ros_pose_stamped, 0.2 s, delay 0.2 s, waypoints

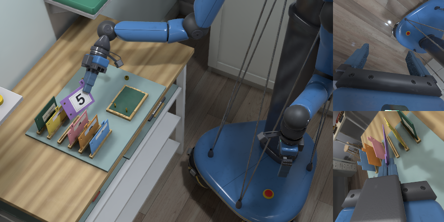R 610 -359 112, 74 41 -53, 13 -86 -48, 6. L 267 282 105, 3 -1 -100, -69 -72 -1, 94. Base. Camera 1164 850 1607, -38 -50 -78, -80 61 0
right_pose: {position: {x: 0.6105, y: -0.3594, z: 0.1118}, orientation: {x: -0.873, y: 0.044, z: -0.412, w: 0.256}}
right_gripper: {position: 0.0056}
left_pose: {position: {x: 0.2672, y: 0.2820, z: 0.1055}, orientation: {x: -0.928, y: 0.373, z: -0.015, w: 0.000}}
left_gripper: {position: 0.0940}
base: {forward: 0.0000, left: 0.0000, turn_left: 0.000}

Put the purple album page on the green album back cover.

right_pose: {position: {x: 0.5684, y: -0.3650, z: 0.1018}, orientation: {x: -0.845, y: 0.145, z: -0.367, w: 0.361}}
right_gripper: {position: 0.0004}
left_pose: {position: {x: 0.2669, y: 0.2819, z: 0.1054}, orientation: {x: -0.928, y: 0.373, z: -0.015, w: 0.000}}
base: {forward: 0.0000, left: -0.0003, turn_left: 0.000}
